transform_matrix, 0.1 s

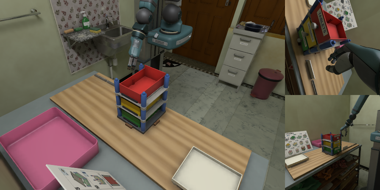R 95 -414 1053, -28 -5 -96, 46 -88 -9, 16, tips 15 31 124, 24 62 126, 7 62 125. Base. Camera 614 -991 1486, -48 62 -63, 78 62 2
matrix: 0.840 0.463 -0.284 0.095 0.470 -0.882 -0.048 -0.414 -0.272 -0.093 -0.958 1.053; gripper: 0.016; thumb: 0.015 0.031 0.124; index: 0.024 0.062 0.126; middle: 0.007 0.062 0.125
base: 0.000 0.000 0.000

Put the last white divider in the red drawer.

matrix: 0.913 0.345 -0.215 0.087 0.344 -0.938 -0.044 -0.414 -0.217 -0.034 -0.976 1.025; middle: 0.007 0.063 0.125
